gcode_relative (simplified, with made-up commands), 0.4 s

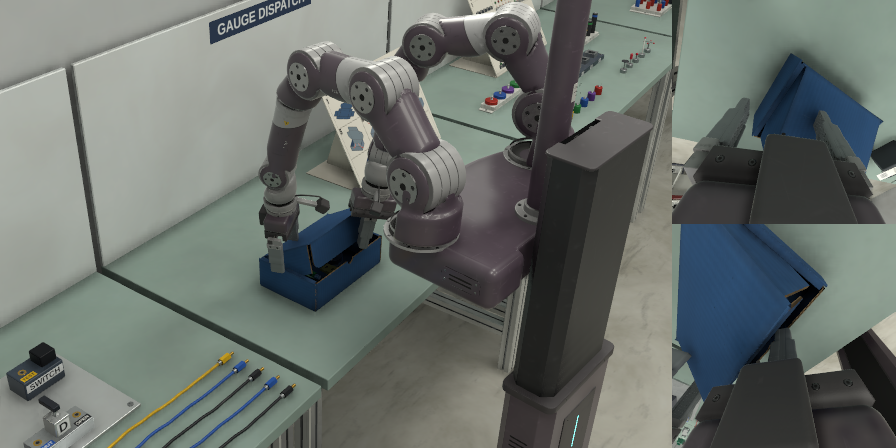R 382 -50 101, 11 16 -98, -63 -75 -19, 0. L 462 120 120, 8 -15 -99, 45 -88 17, 94. Base. Camera -661 1240 1174, 56 -64 -53, -75 -67 2

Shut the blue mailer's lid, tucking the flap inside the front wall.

T1 G91 G1 X-3.5 Y-0.9 Z-4.1
T2 G91 G1 X-6.4 Y-0.1 Z-15.5 A0.0 B0.0 C0.0 S93.6
